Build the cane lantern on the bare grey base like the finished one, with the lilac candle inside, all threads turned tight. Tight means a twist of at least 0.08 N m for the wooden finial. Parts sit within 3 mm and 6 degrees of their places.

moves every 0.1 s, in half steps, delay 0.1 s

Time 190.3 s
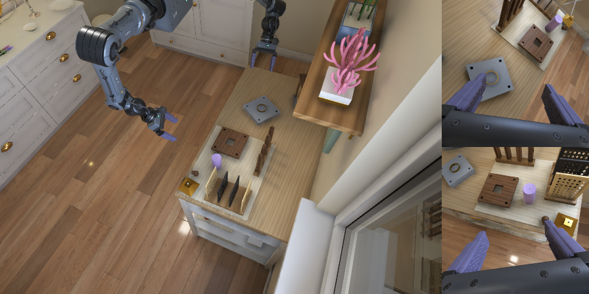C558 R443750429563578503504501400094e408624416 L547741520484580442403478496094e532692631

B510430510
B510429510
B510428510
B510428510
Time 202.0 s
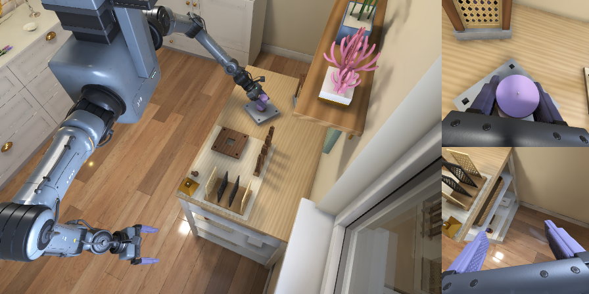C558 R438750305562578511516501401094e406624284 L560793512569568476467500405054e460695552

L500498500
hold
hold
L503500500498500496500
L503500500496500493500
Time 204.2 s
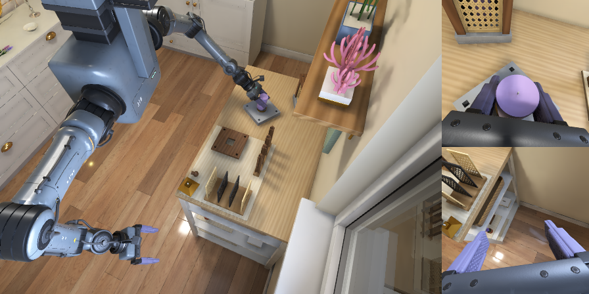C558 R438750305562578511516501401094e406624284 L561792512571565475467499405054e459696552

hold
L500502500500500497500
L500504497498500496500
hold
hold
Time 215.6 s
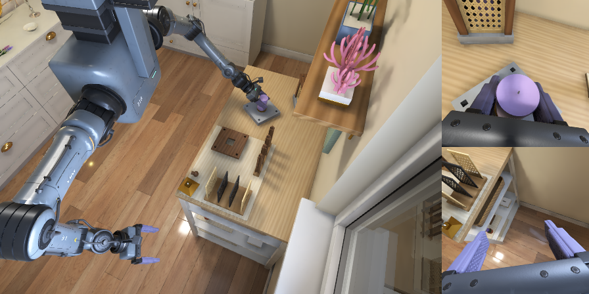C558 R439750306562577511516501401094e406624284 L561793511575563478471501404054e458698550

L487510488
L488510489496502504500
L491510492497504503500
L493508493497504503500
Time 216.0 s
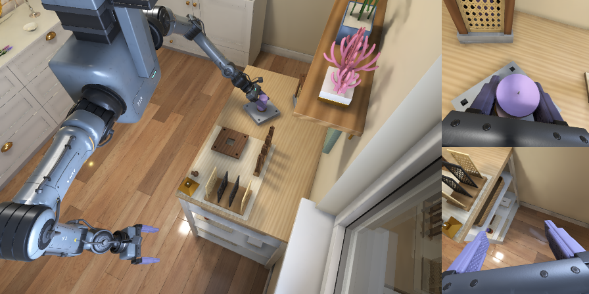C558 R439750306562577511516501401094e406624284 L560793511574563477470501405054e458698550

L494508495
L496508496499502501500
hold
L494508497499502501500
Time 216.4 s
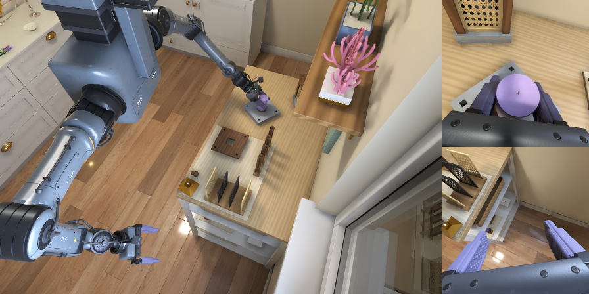C558 R439750306562577511516501401094e406624284 L561793511573564475468500405054e458698551

L491506497
hold
L492506500
L493508502
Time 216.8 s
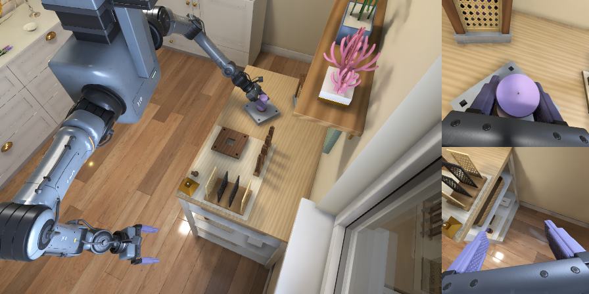C558 R439750305562577511516501401094e406624284 L560793511573563475468499405054e458697551

L492508503
hold
L493506504
L495506506
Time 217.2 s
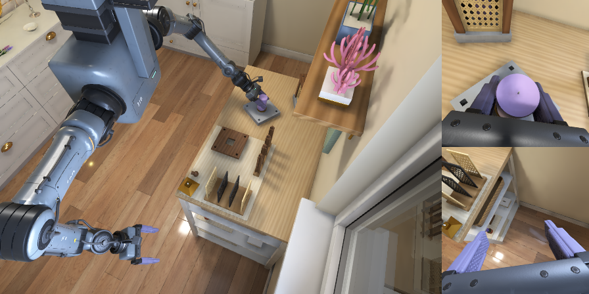C558 R439750305562577511516501401094e406624284 L560793512573563474468499405054e458697551

L496506507
L497506509
L499506510
L502506513
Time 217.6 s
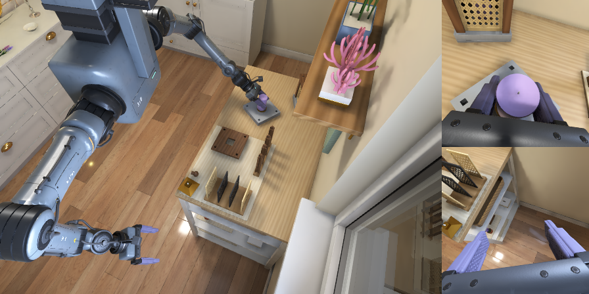C558 R438750305562577511516501401094e406624284 L560793512573563474468498405054e458697551

L500504511
L499502507
L500500503
L500502503
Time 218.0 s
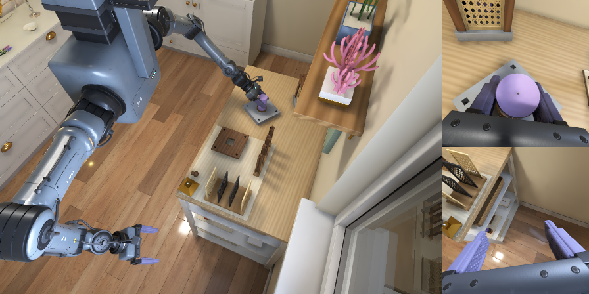C558 R438750305562578511516501401094e406624284 L560794513573564474468498405054e458697551

L500502503500500500500
L501502501
L501502501
L500504500
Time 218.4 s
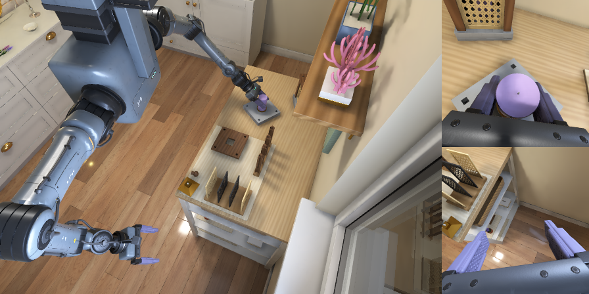C558 R438750305562578511516501401094e406624284 L560795513572564474468498405054e458698551

L500506500499500499500
L500506500
L497508500
hold
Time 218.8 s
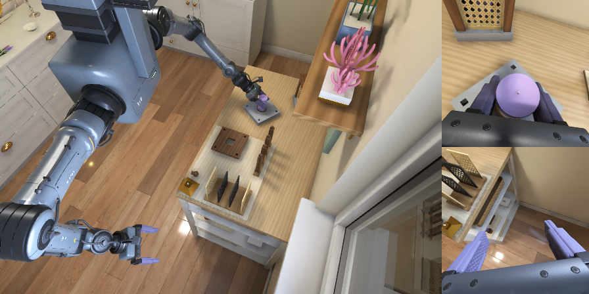C558 R439750305562577511516501401094e406624284 L561795513573563474468498405054e458698550

L494508500500500503500
hold
L496506499
hold
L497500500500500500500
hold
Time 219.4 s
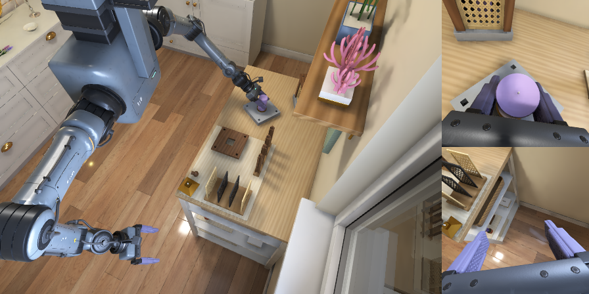C558 R439750305562577511516501401094e406624284 L561795513573563474468498405054e459698550

L500500500
hold
hold
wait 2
L500502500503502500500
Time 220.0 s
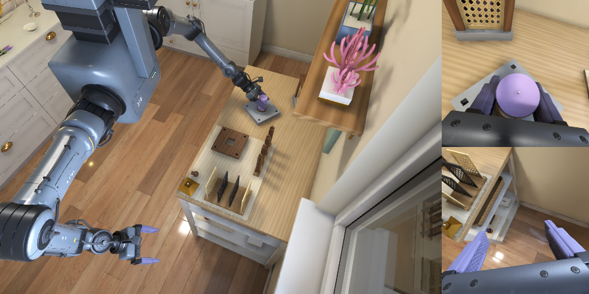C558 R438750305562578511516501401094e406624284 L560795513573563474468498405054e458698550

hold
hold
hold
L499502501500500500514
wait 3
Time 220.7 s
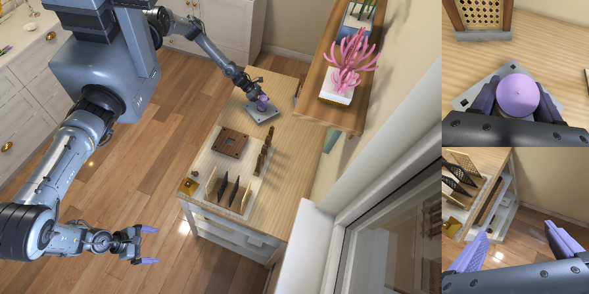C558 R438750305562578511516501401094e406624284 L560795512572564474467499406054e459698550

hold
hold
hold
hold
L492484503
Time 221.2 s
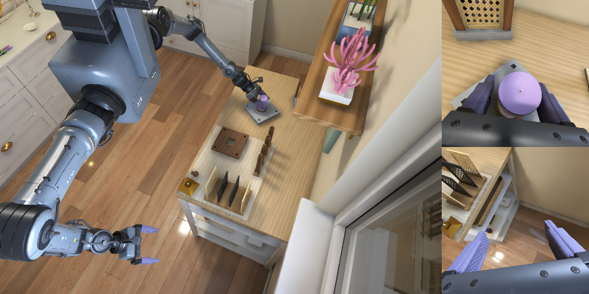C558 R438750305562578511516501401094e406624284 L560795513572564474467499406068e459698550

L482468505
L475456512
L472450512
L471448511
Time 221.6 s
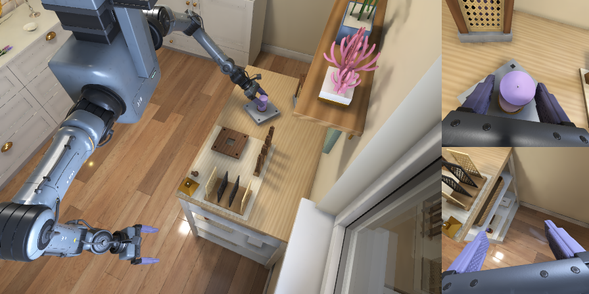C558 R438750305562578511516501401094e406624284 L557789514572564474467499406068e457692555

L470448505500500500474
L474442487
L479440464500502500500
L491446434
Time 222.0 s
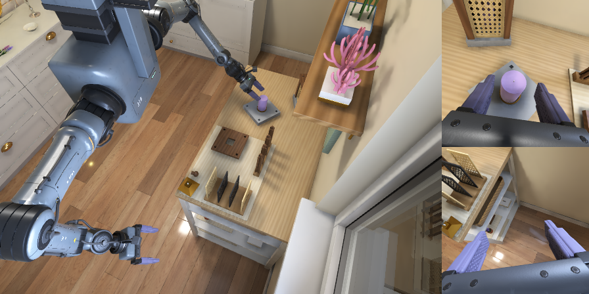C558 R438750305562578511516501401094e406624284 L550777514572564474467499406068e454680562

L500456409500502500500
L504466397500504500500
L503472395
L498482394500504500500
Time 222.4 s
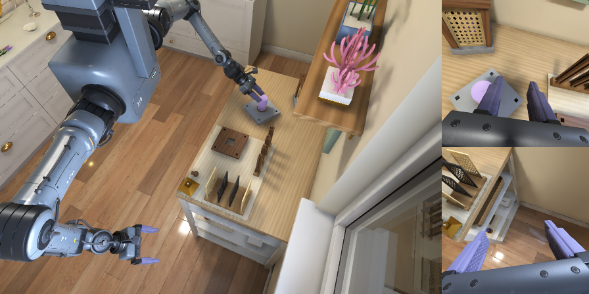C558 R438750305562578511516501401094e406624284 L549767496572564473465499406042e456680562

L495492391
L495498391500502500500
L495504391500502500500
L494508393500504500500
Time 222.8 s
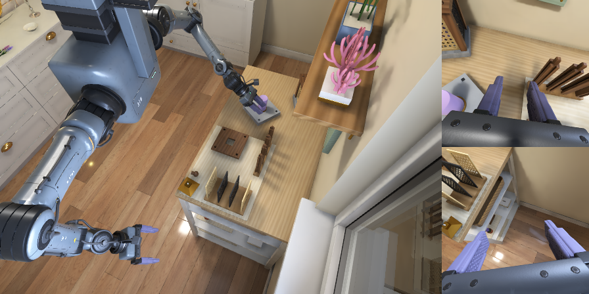C558 R438750305562578511516501401094e406624284 L548765473571564472463500407042e458693554

L493514394
L496516400500502500500
L494516407
L495514429500502500500
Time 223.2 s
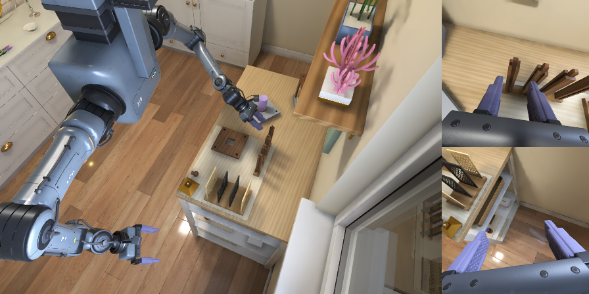C558 R438750305562578511516501401094e406624284 L547767450571564470462500408042e462708540

L497510453
L499504480
L500502494
hold
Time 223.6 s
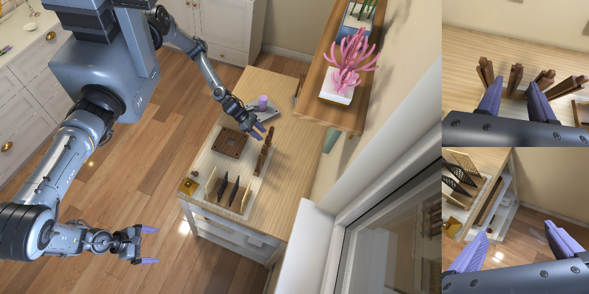C558 R438750305562578511516501401094e406624284 L546769438571564470461500408042e464714531

L500500500
L503502500
L517514494
L532528489501502499500
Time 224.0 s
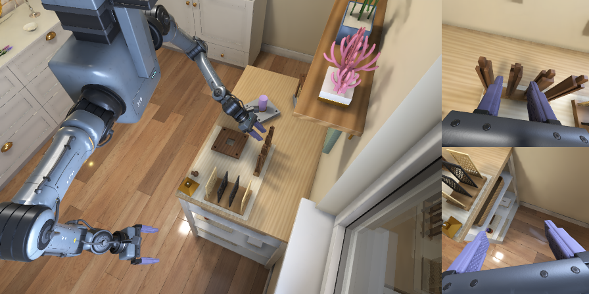C558 R438750305562578511516501401094e406624284 L546770438570564470461500408042e464714531

L542534485
L542534485
L536532485
L528526488
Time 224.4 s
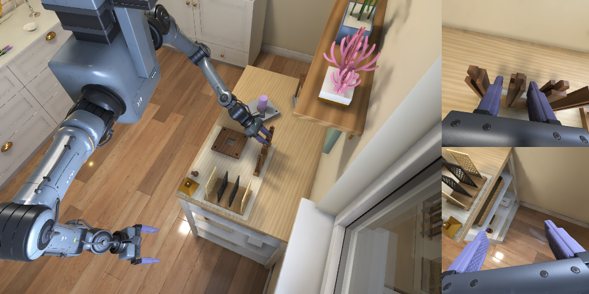C558 R438750305562578511516501401094e406624284 L555777435571564469460501408042e467717524

L514514494
L504504498
hold
L500500500500500500460
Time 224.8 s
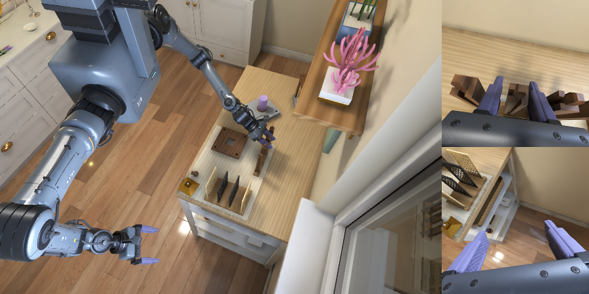C558 R438750305562578511516501401094e406624284 L559780433571564469460501408042e469718520

L500500500500500500460
L500500500500500500460
hold
hold
L500500500500500500467
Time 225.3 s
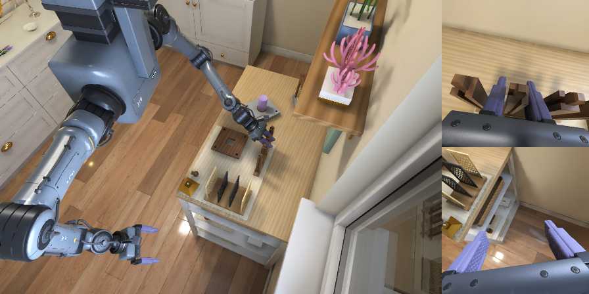C558 R438750305562578511516501401094e406624284 L559780433571564469460501408026e469718520

hold
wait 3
L500488500
L500478500
L500470500
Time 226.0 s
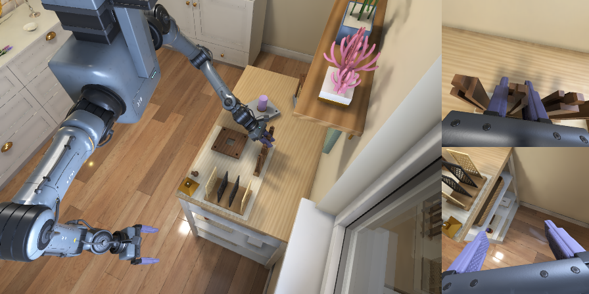C558 R438750305562578511516501401094e406624284 L558779433571564469460501408026e469717521

L501466501500498500500
L516452504500494500500
L531440508500486500500e510498495
L559440517500478500500e519500480
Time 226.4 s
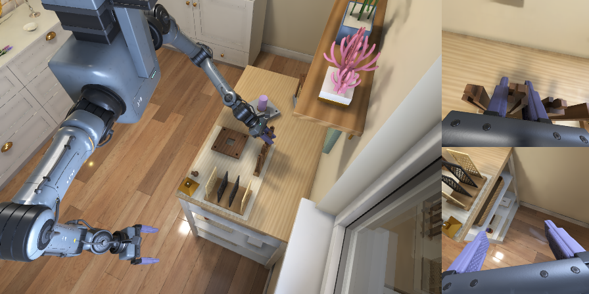C558 R438750305562578511516501401094e406624284 L560771434571564471462500408026e470716522

L579448525500472500500e530498468
L585456544500470500500e530496474
L573468566500470500500e521492487
L554482586500470500500e507492507
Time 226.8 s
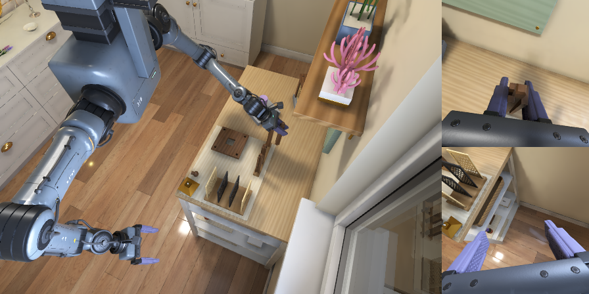C558 R439750305562577511516501401094e406624284 L575760440575564485480500402026e476716517

L541492599500472500500e499490518
L533500605500474500500e495492526
L530500605500474500500e494490524
L529500604501474499500e495492520
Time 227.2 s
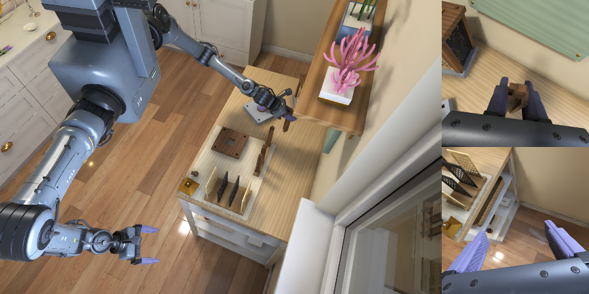C558 R438750305562578511516501401094e406624284 L585757460577564501501500400026e476714520

L526502604501474499500
L516512606500472500500
L507520606500470500500
L493532601500470500500
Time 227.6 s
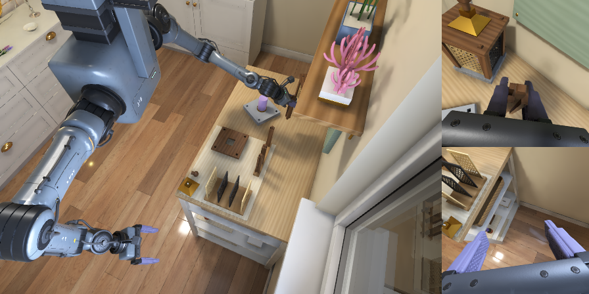C558 R438750305562578511516501401094e406624284 L591758484575564517522500402026e475712525

L479542595500470500500
L467550582500472500500
L460550566500476500500e478508509
L465540546500482500500
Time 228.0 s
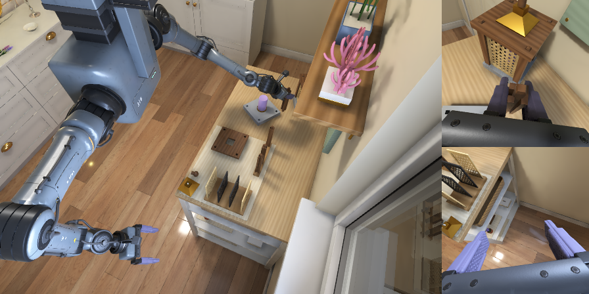C558 R438750305562578511516501401094e406624284 L587767504570564533543500410026e472711528

L474530528500488500500
L488514513
L497504503
hold
